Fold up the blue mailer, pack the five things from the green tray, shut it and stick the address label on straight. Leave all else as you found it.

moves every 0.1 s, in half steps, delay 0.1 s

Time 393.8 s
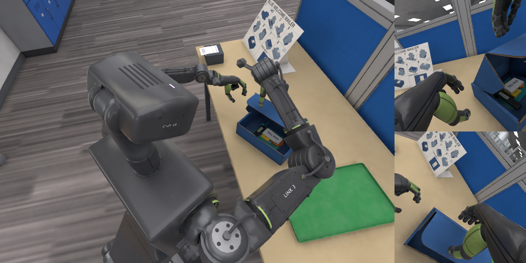C554 R557657399497600497574504568065t515506624i521587626m504587625r488588621l472590609e563633315 L537687435537590475412525460044t515483625i524424625m507424626r490460566l479461559e425647425

L568520506515532492500
L574524507515532492500
L576524505513532490500
L574528503513532490500
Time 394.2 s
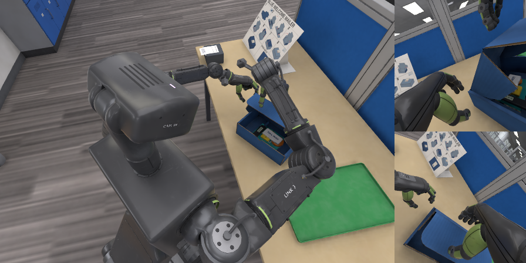C554 R557657399497600497574504568065t515506624i521587626m504587625r488588621l472590609e563633315 L552692437535590475406532486044t515483625i524424625m507424626r490460566l479461559e445654421

L555544497511524493500
L526568485506512497500
L500568480504502498500
R496496498 L491544475
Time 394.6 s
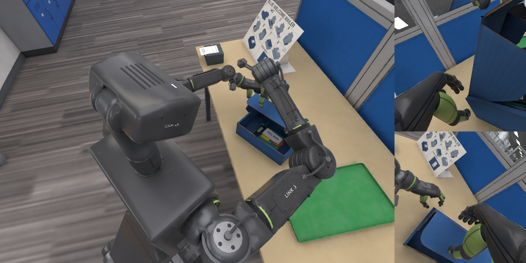C554 R557657399497600497574504567065t515506624i521587626m504587625r488588621l472590609e563633315 L562704435535590474407536501044t515483625i524424625m507424626r490460566l479461559e457661414

L492516481502500498500
L495504489
hold
hold
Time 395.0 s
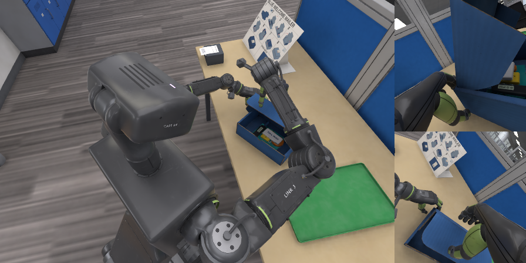C554 R557656399497600497574504568065t515506624i521587626m504587625r488588621l472590609e563633315 L561708433536590475407537502044t515483625i524424625m507424626r490460566l479461559e456663413

hold
hold
hold
R500498496 L500494496
hold
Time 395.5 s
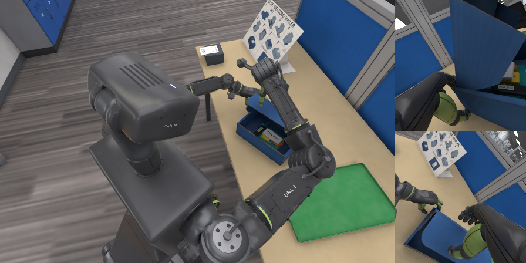C554 R557657399497600497574504568065t515506624i521587626m504587625r488588621l472590609e563633315 L561708433536590475407537502044t515483625i524424625m507424626r490460566l479461559e456663413

hold
R498500496
R497516494504498498500
R493532489507498493500
R486536482512500485500
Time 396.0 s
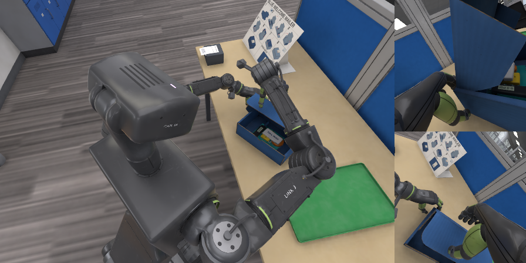C554 R557659399498600499573502568065t515506624i521587626m504587625r488588621l472590609e564636313 L561708433536590475407537502044t515483625i524424625m507424626r490460566l479461559e456663413

R479532477519500480500
R477534477523500479500
R478538479523500477500
R482542482523500477500
